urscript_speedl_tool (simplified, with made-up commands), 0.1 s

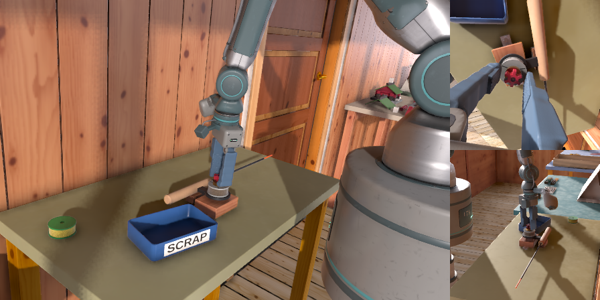R 18 373 907, -5 99 13, -39 -14 91, 44. Camera 466, 3 32 95, 99 -11 0

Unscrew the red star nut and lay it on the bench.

speedl(in_tool([-0.005, -0.031, -0.002, -0.02, -0.04, 0.27]), a=5)
rq_move(244)
